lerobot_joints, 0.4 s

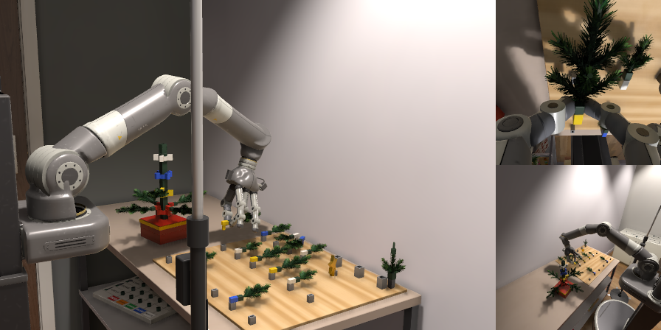R joints -15 59 6 62 -34 100 75, 630 187 870, -38 -11 -92, 10 -99 8, 5, tips 0 -15 175, 30 102 173, 0 14 177, -30 100 174. Torso joints 738. Base. Camera -204 -1408 1436, 48 85 -21, 87 -49 1
{"j1.pos": -14.7, "j2.pos": 58.8, "j3.pos": 5.9, "j4.pos": 61.9, "j5.pos": -34.4, "j6.pos": 99.5, "j7.pos": 74.8, "grip.pos": 4, "thumb_x.pos": 0.0, "thumb_y.pos": -14.5, "thumb_z.pos": 175.3, "index_x.pos": 30.3, "index_y.pos": 101.6, "index_z.pos": 173.5, "middle_x.pos": 0.0, "middle_y.pos": 14.2, "middle_z.pos": 177.5, "ring_x.pos": -30.3, "ring_y.pos": 100.4, "ring_z.pos": 173.9, "t1.pos": 737.8, "forward.pos": 0.0, "left.pos": 0.0, "turn_left.pos": 0.0}

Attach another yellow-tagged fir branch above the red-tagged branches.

{"j1.pos": -17.1, "j2.pos": 56.3, "j3.pos": 6.3, "j4.pos": 63.2, "j5.pos": -35.5, "j6.pos": 98.0, "j7.pos": 74.1, "grip.pos": 0, "thumb_x.pos": 0.0, "thumb_y.pos": 4.5, "thumb_z.pos": 166.0, "index_x.pos": 30.3, "index_y.pos": 97.7, "index_z.pos": 175.5, "middle_x.pos": 0.0, "middle_y.pos": -16.1, "middle_z.pos": 161.8, "ring_x.pos": -30.3, "ring_y.pos": 94.1, "ring_z.pos": 176.3, "t1.pos": 738.0, "forward.pos": -0.1, "left.pos": 0.0, "turn_left.pos": 0.0}
